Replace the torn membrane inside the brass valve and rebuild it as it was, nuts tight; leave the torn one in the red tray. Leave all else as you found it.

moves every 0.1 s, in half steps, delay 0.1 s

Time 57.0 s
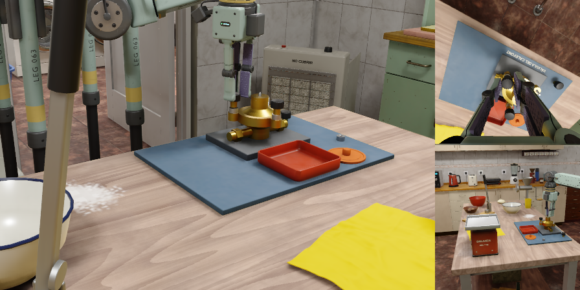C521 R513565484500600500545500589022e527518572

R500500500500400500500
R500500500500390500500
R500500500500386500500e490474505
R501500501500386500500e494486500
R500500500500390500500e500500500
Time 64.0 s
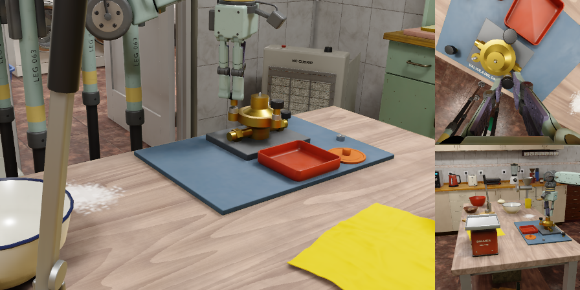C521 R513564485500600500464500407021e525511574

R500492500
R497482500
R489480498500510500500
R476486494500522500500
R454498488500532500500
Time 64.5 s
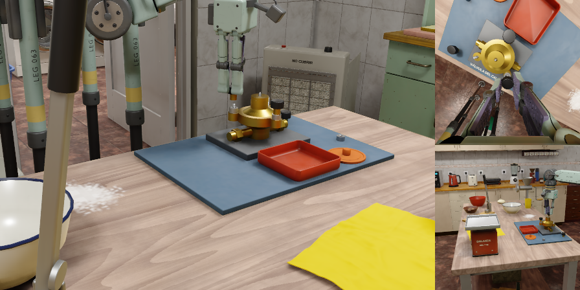C521 R512561484500600500461500408021e524510573

R438510485500538500500
R431528481500540500500
R434548484500538500500
R447574487500534500500
R464586492499528501500
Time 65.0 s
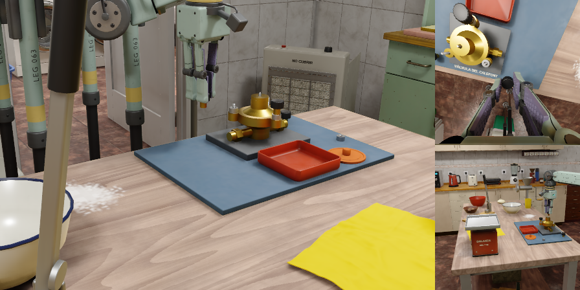C521 R499564481500600500436500423021e526512566

R480576495499518501500
R493552499e508530494
R500528500e505522497
R501514501e503512500
R500504500
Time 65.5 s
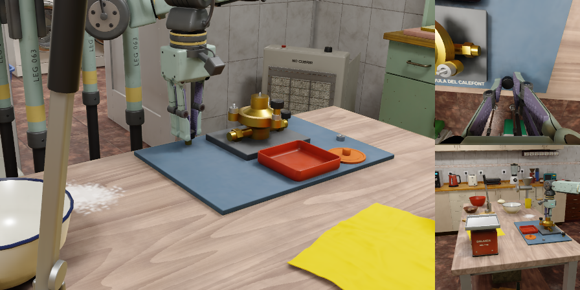C521 R492582479500600500424500435021e528521562

hold
hold
R500500500501500501510
R500500500500500500509
hold
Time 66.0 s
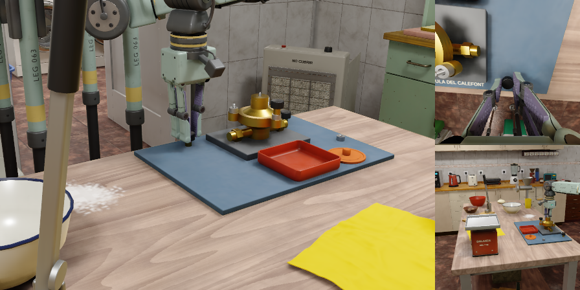C521 R492583479500600500424500435021e529521562

hold
hold
hold
R500490500
R500474500
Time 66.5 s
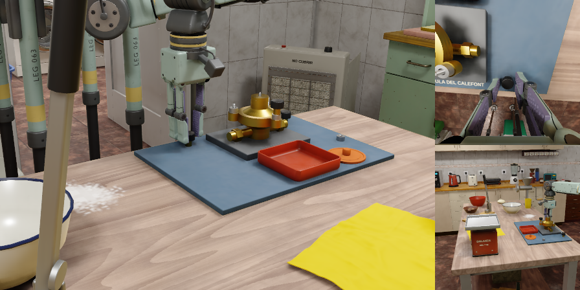C521 R492583479500600500424500435030e529521562

R504456501500506500495
R511444502500516500500
R524440506501526501500
R539440508501534501500
R550448513500538500500
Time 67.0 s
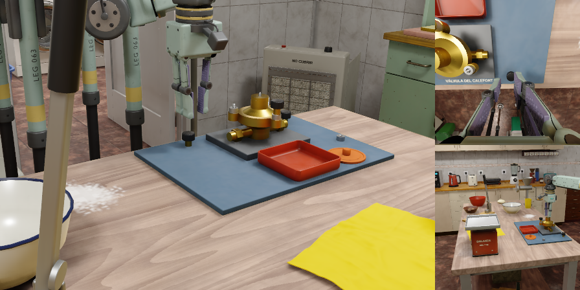C521 R496570480500600500416500445025e527517564

R557456514500540500500
R557468514500540500500
R553480513500542500500
R544494510501538499500e497494521
R532500507501532499500e494482516
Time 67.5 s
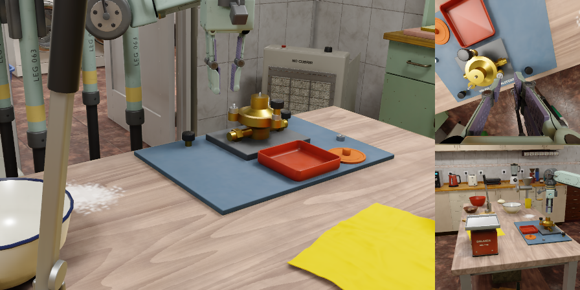C521 R510561484499600500402499479025e528519570

R519502503501532499500e496490510
R509502502500538500500e503510503
R501500501500552500500e505518497
R499500499499570499500e499496501
R500502500499580499500
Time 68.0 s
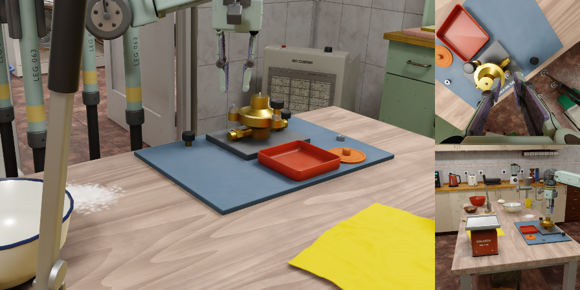C521 R513561484500600500401500517025e527519572

R501500501500584500500e500502500
R500500500500576500500e496488502
R500500500500560500500
R500498500500540500500
Re500500500
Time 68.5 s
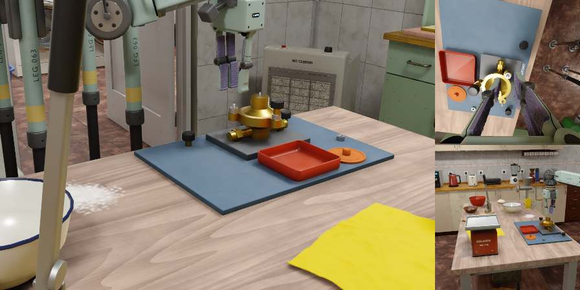C521 R513561485500600500428500570025e527517572

R499500499500506500500
hold
hold
R500508500
R500516500
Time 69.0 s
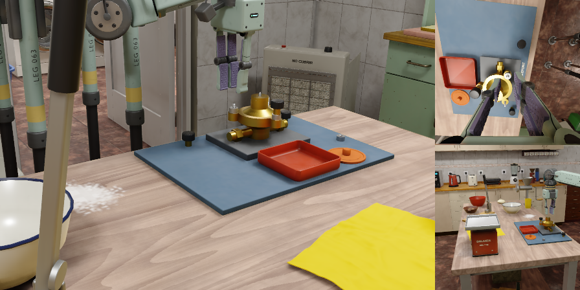C521 R513561484500600500434500576025e527517572

R500526500
R500532500
R500534500
R500530500
R500520500
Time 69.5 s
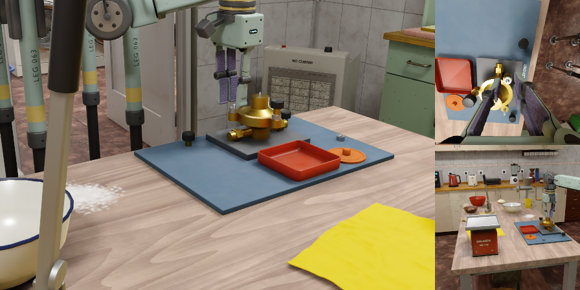C521 R513568484500600500434500575025e528520573

R500512500500500500484
R500506500
R500504500
hold
hold
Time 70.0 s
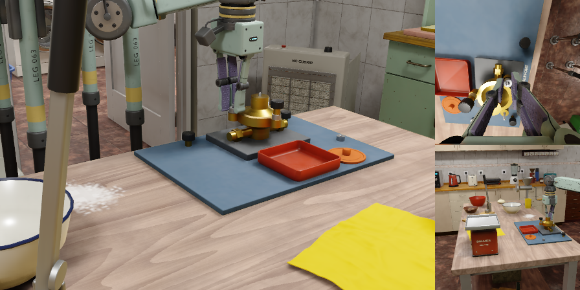C521 R513571484500600500434500575014e528522573

R500500500
R500498500
R500490500
R500480500
R500472500
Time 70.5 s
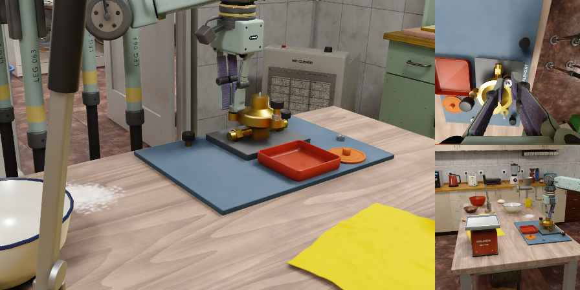C521 R513570484500600500434500575014e528521573

R500468500
R500468500
R497472497500502500500
R485484489500510500500
R469496478500520500500
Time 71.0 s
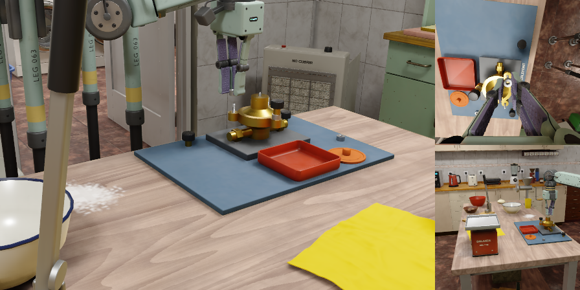C521 R513562484500600500435500576014e527518572

R446512462500532500500
R425526449500538500500
R413538441500542500500
R416546441500540500500
R434550454499540501500
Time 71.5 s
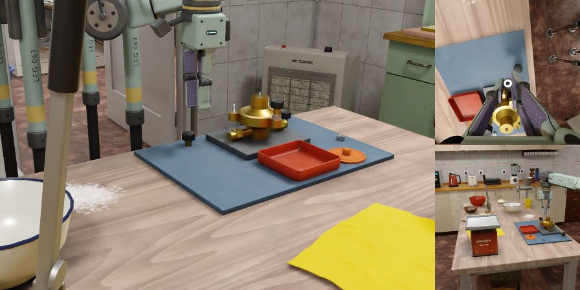C521 R498567474500600500458500591014e528519558

R454554470499538501500
R476554484499534501500
R493552496500528500500
R500544500500516500500
R501536501
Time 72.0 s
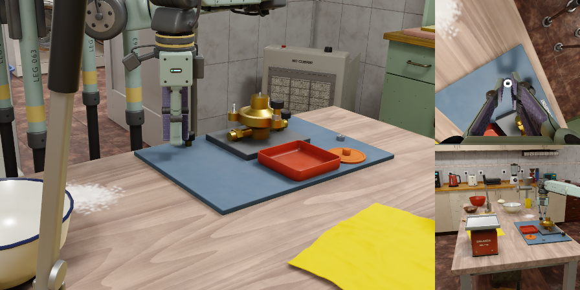C521 R487582467500600501490499600014e528526547

R501526501
R500514500
R500504500
hold
hold
R500502500500500500510
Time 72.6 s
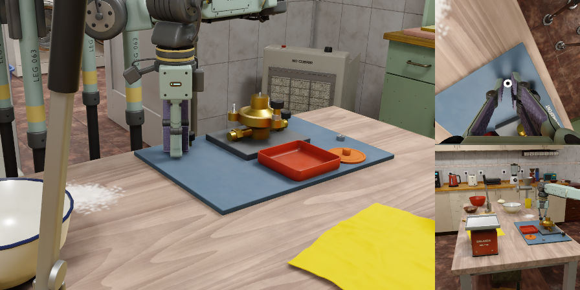C521 R488586467500600500491500600014e529529547

hold
hold
hold
hold
hold
R501492499
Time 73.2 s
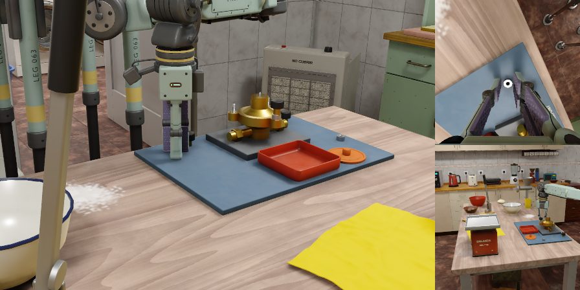C521 R488586467500600500491500600024e529529547

R501480499
R500468500
R500458500
R506448503500496500508
R519444503500486500500
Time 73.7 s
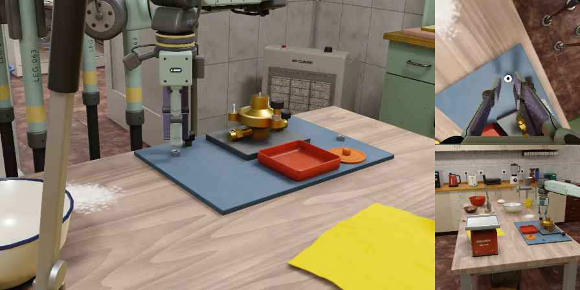C521 R488579467500600500491500600024e528526547

R539442508500474500500
R563442514500464500500
R582446517500460500500
R592452518500460500500
R596462519500460500500
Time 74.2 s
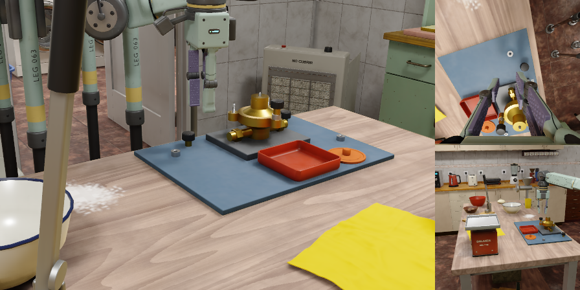C521 R502564470500600500464500593032e528519554

R599472522500460500500
R597482520501458499500
R589492518501460499500
R573500515501460499500
R550506510499460499500
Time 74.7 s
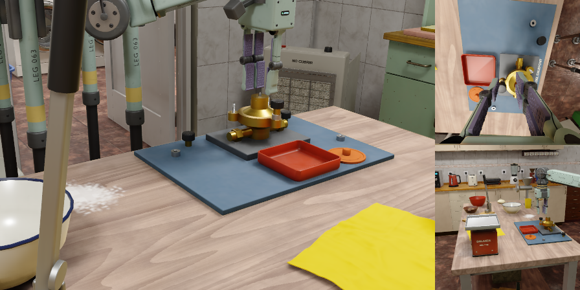C521 R527559475499600500433499574032e527516563

R529508504499462499500
R514508502501468499500
R503506500501468499500
R499504499500462500500
R499500501499450499500
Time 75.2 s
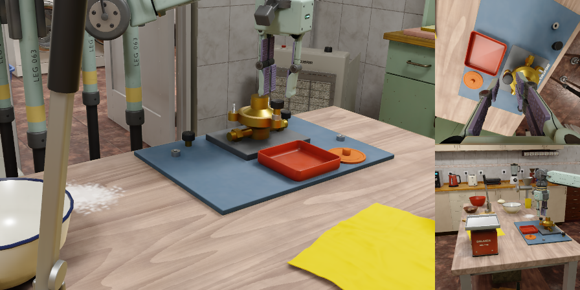C521 R532561476500600500413500549032e527515564

R500500500500436500500
R500500500500432500500
R500500500500442500500
R500498500500460500500
R500500500500482500500
